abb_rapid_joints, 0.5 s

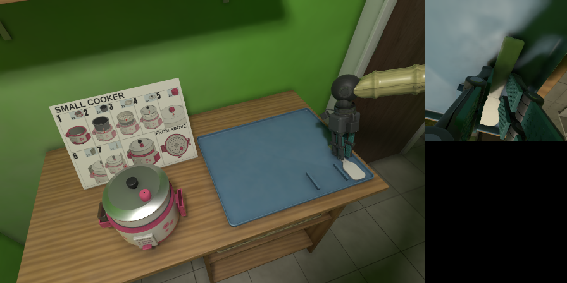R joints 142 71 21 116 113 83 44, 516 -470 862, -37 9 -93, -24 -97 0, 19. Torso joints 581. Base. Camera 267 184 1531, 61 -32 -73, -52 -85 -6
MoveAbsJ [142.4,70.5,21.4,115.5,113.0,83.3,43.6], vmax, fine, tool0;
g_MoveTo 18.7;
Set_torso [581.4];
Set_base [0.0,0.0,0.0];

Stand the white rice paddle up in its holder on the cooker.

MoveAbsJ [145.3,70.8,23.0,117.6,114.0,83.8,43.0], vmax, fine, tool0;
g_MoveTo 0.4;
Set_base [0.1,0.0,0.0];
